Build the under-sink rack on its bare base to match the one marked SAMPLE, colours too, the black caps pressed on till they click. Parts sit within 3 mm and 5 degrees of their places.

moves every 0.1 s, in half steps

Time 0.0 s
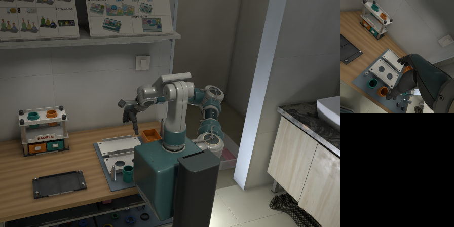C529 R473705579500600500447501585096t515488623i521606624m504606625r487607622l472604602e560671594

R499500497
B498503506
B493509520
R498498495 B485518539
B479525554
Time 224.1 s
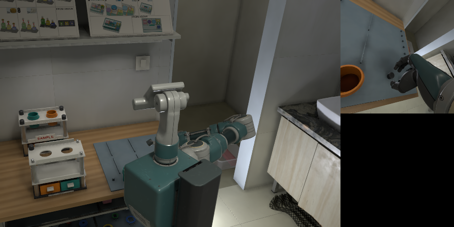C529 R518767598500600499507501600035t515522624i524571625m506572625r490540566l479539560e593686562

hold
hold
hold
R498498499
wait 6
R497510497
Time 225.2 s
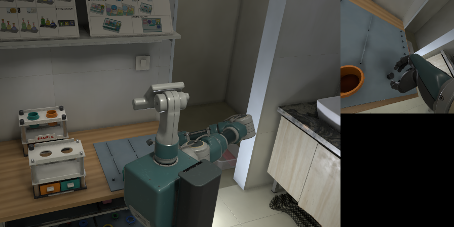C529 R518767598500600499507501600035t515522624i524571625m506572625r490540566l479539560e593686563

R497524497
R497530497
R499528497
R499516497
hold
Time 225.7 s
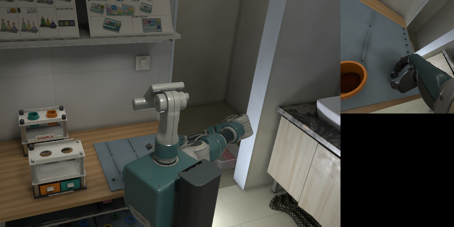C529 R518773598500600499507501600035t515522624i524571625m506572625r490540566l479539560e591688565

hold
Rt500502500i500498500m500498500
Rt500504500i500496500m500495500
Ri500496500
Rt500503500i500496500m500495500
Rt500503500i500496500m500495500
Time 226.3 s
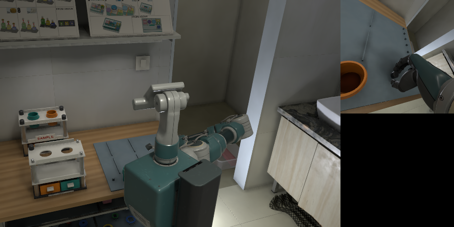C529 R518773598500600499507501600025t515526624i524566625m506566625r490540566l479539560e591688565

Ri500496500m500495500
Rt500503500i500496500m500495500
Rt500503500i500496500m500495500
Ri500495500m500495500
Rt500499500i500495500m500497500
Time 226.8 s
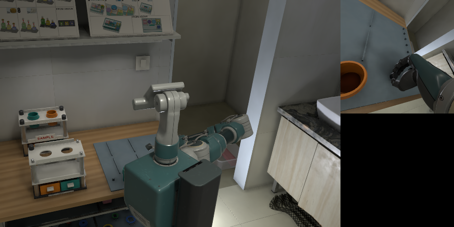C529 R518773598500600499507501600017t515528624i524560626m506559626r490540566l479539560e591688565

Rt500502500i500499500m500499499
Rt501507498i499499499m500498498r500501499l500500499
Rt501512497i499498498m500497498r500500497l501500497
Rt501510498
R499496497i499495498m500495498r500500497l501501497
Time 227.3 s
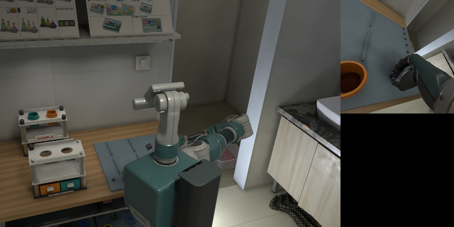C529 R518773598500600499507501600015t516530624i524561625m506559625r490540563l479539557e591688565

R499474497r500500497l501500497
R499446497t500509498l500500498
R497416497r500500497l500500498
R489402491t500510497l500500498
R464404483500496500500t500511497r500501497l500501498
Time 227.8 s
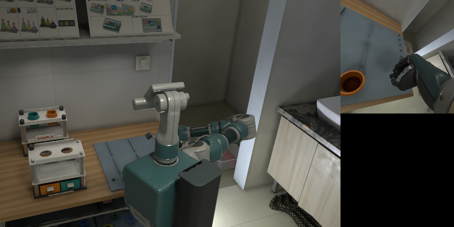C529 R516755597500600500507500600015t515530624i523561625m507558625r490540559l479540553e594685562

R438420472500492500500l500501498
R415440464501488498500i500494499m499495498
R405458457501488498500r499501499l500501499
R400466455500488500500
R401466456500488500500
